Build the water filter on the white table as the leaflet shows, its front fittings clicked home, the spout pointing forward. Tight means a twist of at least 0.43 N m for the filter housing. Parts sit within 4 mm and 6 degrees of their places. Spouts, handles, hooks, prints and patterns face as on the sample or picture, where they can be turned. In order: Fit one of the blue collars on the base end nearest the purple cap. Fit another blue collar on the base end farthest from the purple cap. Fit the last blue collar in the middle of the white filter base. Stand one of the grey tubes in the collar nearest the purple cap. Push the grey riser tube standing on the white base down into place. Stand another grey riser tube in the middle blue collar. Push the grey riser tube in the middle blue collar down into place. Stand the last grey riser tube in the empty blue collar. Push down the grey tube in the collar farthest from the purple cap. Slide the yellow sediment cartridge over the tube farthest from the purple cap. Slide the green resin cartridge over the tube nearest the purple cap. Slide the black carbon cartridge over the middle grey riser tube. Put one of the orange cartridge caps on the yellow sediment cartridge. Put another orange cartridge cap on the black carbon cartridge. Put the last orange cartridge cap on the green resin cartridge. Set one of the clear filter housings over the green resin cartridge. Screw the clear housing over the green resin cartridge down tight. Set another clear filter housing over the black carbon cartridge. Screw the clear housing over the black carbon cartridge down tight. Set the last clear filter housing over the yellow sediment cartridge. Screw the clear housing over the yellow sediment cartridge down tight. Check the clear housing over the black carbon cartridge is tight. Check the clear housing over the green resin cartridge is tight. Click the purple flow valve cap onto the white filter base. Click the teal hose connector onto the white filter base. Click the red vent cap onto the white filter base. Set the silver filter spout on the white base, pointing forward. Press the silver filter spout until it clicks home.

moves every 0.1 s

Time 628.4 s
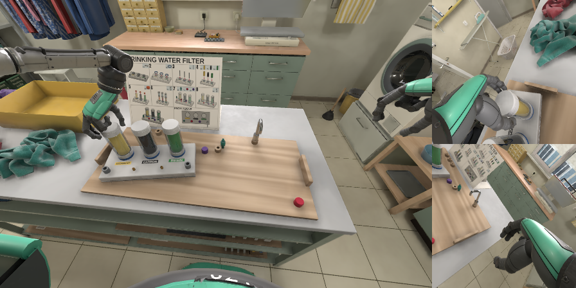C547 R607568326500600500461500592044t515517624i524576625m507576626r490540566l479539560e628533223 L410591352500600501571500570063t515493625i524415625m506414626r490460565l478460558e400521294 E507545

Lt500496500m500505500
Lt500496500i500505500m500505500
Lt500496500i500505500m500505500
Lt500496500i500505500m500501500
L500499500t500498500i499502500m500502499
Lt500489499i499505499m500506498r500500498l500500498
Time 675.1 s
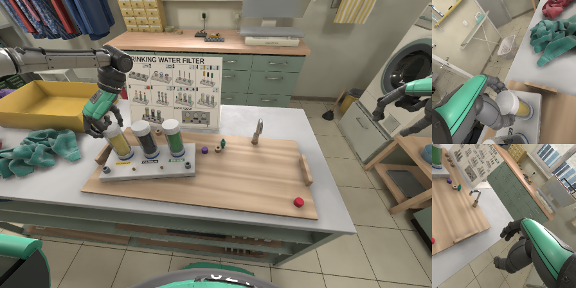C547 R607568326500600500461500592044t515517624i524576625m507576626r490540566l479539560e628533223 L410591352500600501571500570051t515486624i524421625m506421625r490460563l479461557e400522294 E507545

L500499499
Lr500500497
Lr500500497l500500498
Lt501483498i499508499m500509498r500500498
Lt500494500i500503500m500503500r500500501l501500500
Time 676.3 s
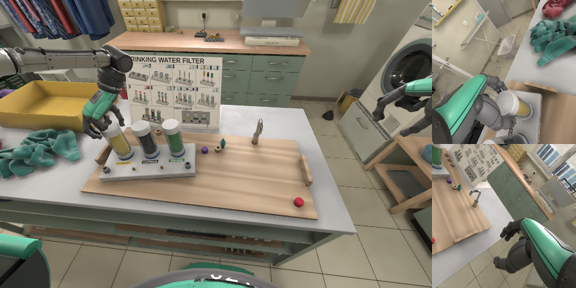C547 R607568326500600500461500592044t515517624i524576625m507576626r490540566l479539560e628533223 L410591352500600501571500570063t516492624i524415625m506415625r491461562l479461555e400522294 E507545

Lm500499500r499500502l500500503
Lr499500502
L500499500l500500502
Lt500497500i500503500m500503500r500499502
Lt500495500i500505500m500505500
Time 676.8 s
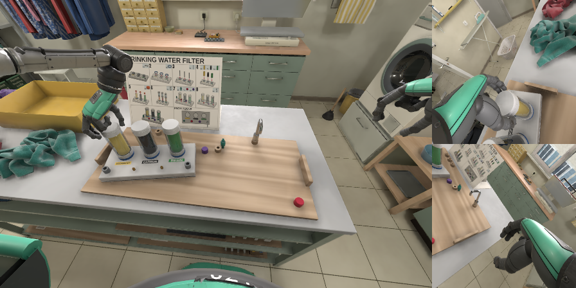C547 R607568326500600500461500592044t515517624i524576625m507576626r490540566l479539560e628533223 L410591352500600501571500570062t516491624i524415625m506415625r490460565l479461559e400522294 E507545

Li500505500m500505500
Lt499495500i500505500m500505500
Lt499496500i500505500m500505500
Lt500501500i500505500m500505500
Lt500496500i500502500m500502499
Lt501486499i500505500m500505499r500500498l500500498
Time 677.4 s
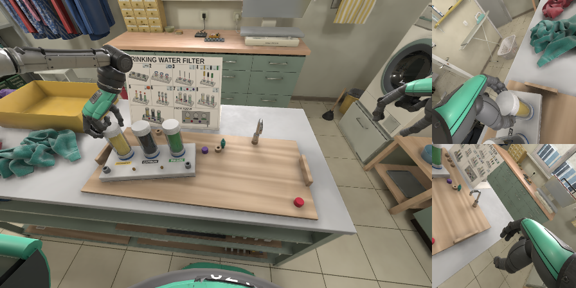C547 R607568326500600500461500592044t515517624i524576625m507576626r490540566l479539560e628533223 L410591352500600501571500570053t515489625i524421625m506420625r490460566l479461559e400522294 E507545

Lt501477497i499508499m500508498r500500497l501500497
Li499509499m500510498
Lt501477496i499512498m500512497r500500497l501499497
Lr500500497
Ll500500498
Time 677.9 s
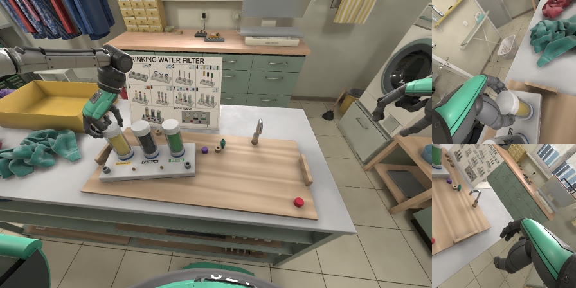C547 R607568326500600500461500592044t515517624i524576625m507576626r490540566l479539560e628533223 L410591352500600501571500570050t515486625i524421625m506421625r490460561l479460555e400522294 E507545

Lr500500497l500500498
hold
Lt501483497i499509499m500509498
Lt500494500i500503500m500503500r500500501
Lt500501500i500499500m500499500l500500501
Lt500501500
Lt500501500i500498500m500498500
Lt500502500i500498500m500498500
Lt500505500i500494500m500494500r500500501l500500501
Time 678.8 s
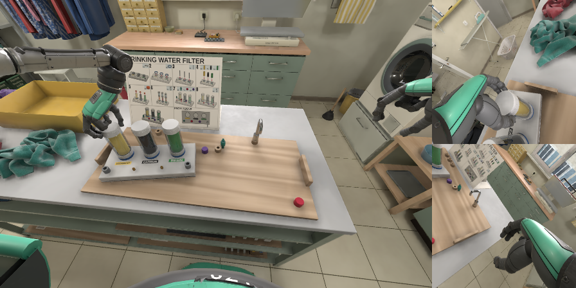C547 R607568326500600500461500592044t515517624i524576625m507576626r490540566l479539560e628533223 L410591352500600501571500570056t515489625i524419625m506418625r490460560l479460554e400522294 E507545

Lm500495500r500500503l500500502
Lt500502500r500499503
Lr500499503l500500502
Li499500500r500500502l500500502
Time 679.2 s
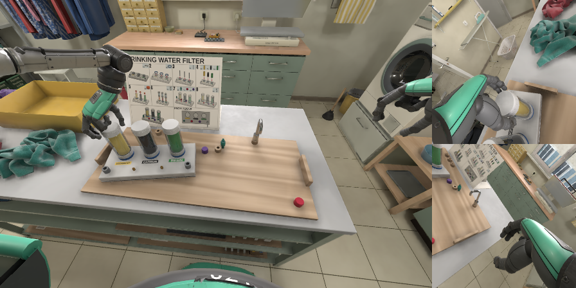C547 R607568326500600500461500592044t515517624i524576625m507576626r490540566l479539560e628533223 L410591352500600501571500570064t515493625i524414625m506414625r490459563l478460557e400522294 E507545

Lr500500502
Lt500498500i500503500m500503500r500500502l501501503
Lt500496500i500505500m500505500
Li500505500
Lt500496500i500505500m500505500
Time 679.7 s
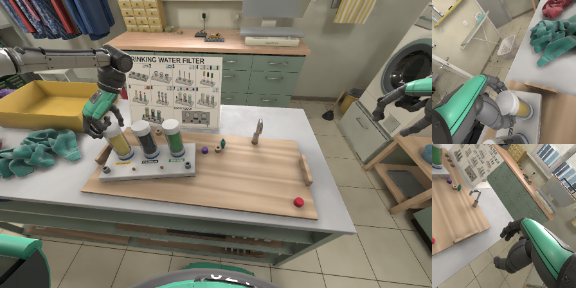C547 R607568326500600500461500592044t515517624i524576625m507576626r490540566l479539560e628533223 L410591352500600501571500570055t515489625i524419625m506419625r491459566l479461560e400522294 E507545

Lt500496500i500505500m500505500
Li500505500m500505500
Lt500496500i500502500m500502500
Lt500488499i499505500m500505499r500500498l500500498
Lt501479497i499509499m500509498r500500497
Lt501478496i499510498m500510497l501500497
Lt501477496i499512498m500512497r499500497l501499497
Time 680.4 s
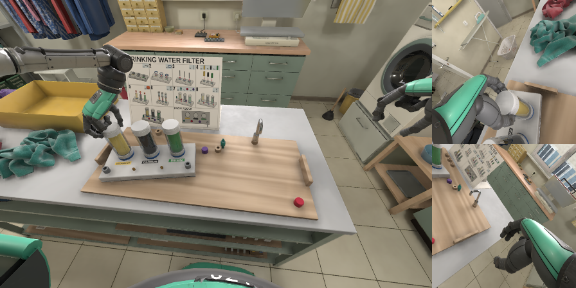C547 R607568326500600500461500592044t515517624i524576625m507576626r490540566l479539560e628533223 L410591352500600501571500570051t515486624i524421625m506421625r491459563l479461557e400522294 E507545

Li499513498m500513497r499500497
Ll500500498
Lm500512497r500500497l500500498
hold
Lt501483498i499509499m500509498
Lt500494500i500503500m500503500r500500501
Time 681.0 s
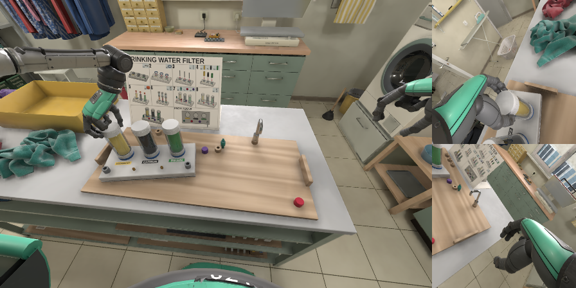C547 R607568326500600500461500592044t515517624i524576625m507576626r490540566l479539560e628533223 L410591352500600501571500570052t515487625i524421625m506421626r490460560l479460554e400522294 E507545

Lt500501500i500499500m500499500l500500501
Lt500501500i500499500m500499500
Lt500501500i500498500m500498500
Lt500502500i500498500m500498500
Lt500505500i500494500m500494500r500500501l501500501
Lr500500502l500500502
Lt500503500i499496500r500499503l500500503
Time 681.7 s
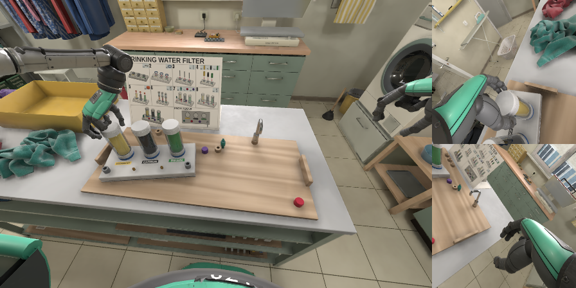C547 R607568326500600500461500592044t515517624i524576625m507576626r490540566l479539560e628533223 L410591352500600501571500570064t515493625i524414625m506414626r490460562l478461556e400522294 E507545

Lr500499503
Lr500500502
Lt500499500r500500502l500500502
Lt500498500i500502500m500503500r500501502
Lt500496500i500504500m500505500l501500501
Li500504500
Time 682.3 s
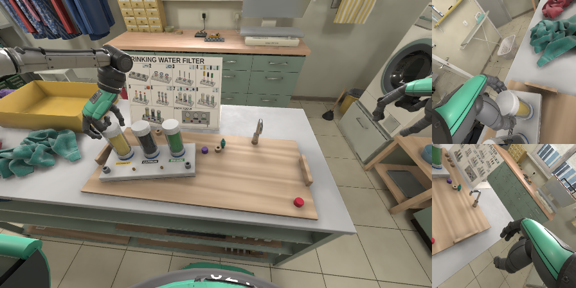C547 R607568326500600500461500592044t515517624i524576625m507576626r490540566l479539560e628533223 L410591352500600501571500570061t515492625i523415626m506416626r490460566l478461559e400522294 E507545

Lt500496500i500505500m500505500
Lt500496500i500505500m500505500
Li500505500m500505500
Lt500501500i501500500m500501500
Lt500492499i500503499m500504498r500500499
Lt501483498i499507499m500508498r500500497l500500497
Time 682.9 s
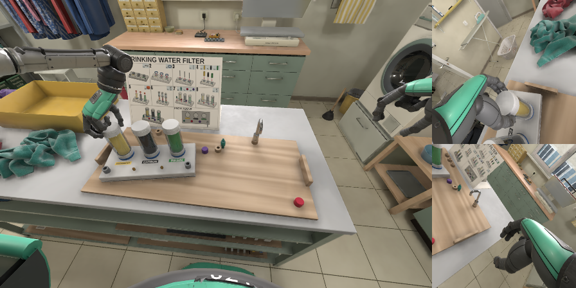C547 R607568326500600500461500592044t515517624i524576625m507576626r490540566l479539560e628533223 L410591352500600501571500570053t515488625i524421625m506421625r490460565l479460559e400522294 E507545

Lt501477496i499510498m500511497
Lt501479497i499510499r500500497
Lt501478496i499512498m500513497r500500497l501500498
Ll501499498
Lr500500497l501499498
Li499511499r500500497l500500498
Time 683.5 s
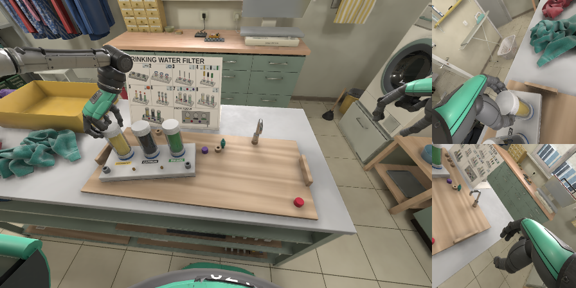C547 R607568326500600500461500592044t515517624i524576625m507576626r490540566l479539560e628533223 L410591352500600501571500570050t515487624i524422625m506421625r490460560l479460555e400522294 E507545

Lt501483498i499509499m500509498r500500498l500500499
Lt500494500i500503500m500503500r500500501
Lt500501500i500499500m500499500l500500501
Lt500501500m500499500
Lt500501500i500498500m500498500
Lt500502500i500498500m500498500
Lt500505500i500494500m500494500r500500501l501500501
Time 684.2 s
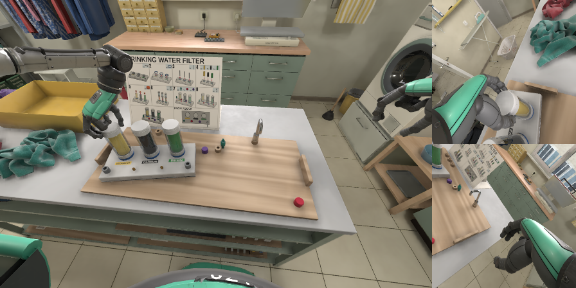C547 R607568326500600500461500592044t515517624i524576625m507576626r490540566l479539560e628533223 L410591352500600501571500570056t515490625i524419625m506418625r491460560l479460554e400522294 E507545

Lr500500502l500500502
Lt500502500
Li499499500m501499500r500500502
Lr500500502l500500502
hold
Lt500497500i500503500m500503500r499500503l500501503
Lt500495500i500505500m500505500
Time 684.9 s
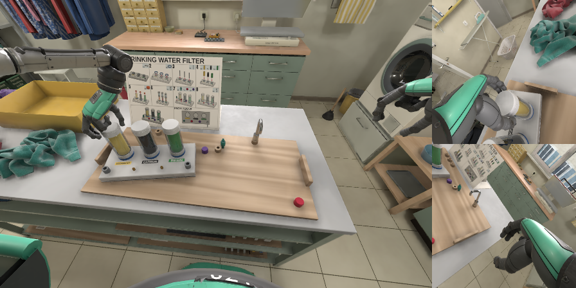C547 R607568326500600500461500592044t515517624i524576625m507576626r490540566l479539560e628533223 L410591352500600501571500570063t515492624i523414625m507414625r490460564l478460558e400522294 E507545

Li500505500m500505500
Lt500496500i500505500m500505500
Lt500496500i500505500m500505500
Lt500501500i500505500m500502500
Lt500496500i500502500m500502499
Lt501487499i500505500m500506499r500499498l501500498
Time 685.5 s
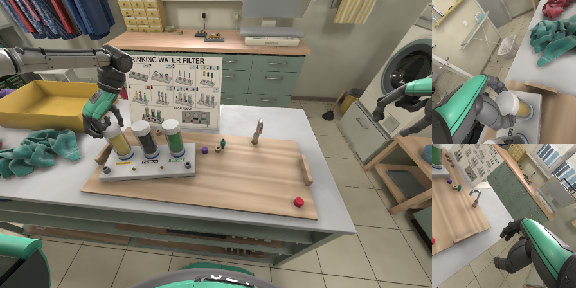C547 R607568326500600500461500592044t515517624i524576625m507576626r490540566l479539560e628533223 L410591352500600501571500570053t515489625i524421625m506420625r490460566l478461560e400522294 E507545

Lt501478497i499508499m500509498r500500497
Lt501478497i499510499m500510498l501499497
Lt501477496i499512498m500512497r500500497
Lr500500497l501500498
Ll500500498
Lr500500497l500500498
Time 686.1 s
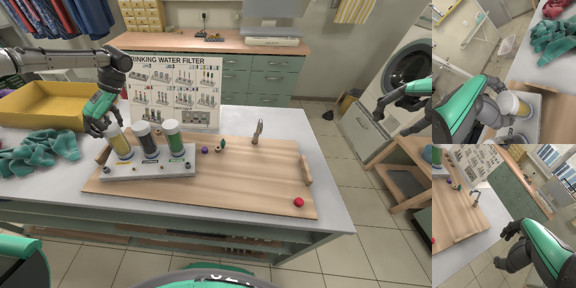C547 R607568326500600500461500592044t515517624i524576625m507576626r490540566l479539560e628533223 L410591352500600501571500570050t515486625i524421625m506421625r490460561l479460555e400522294 E507545

hold
Lt501483497i499509499m500509498l500500499
Lt500494500i500503500m500503500r500500501
Lt500501500i500499500m500499500l500500501
Lt500501500i500499500
Lt500501500i500498500m500498500
Lt500502500i500498500m500498500
Lt500505500i500494500m500494500r500500501l501500501
Lm500495500r500500502l501501502
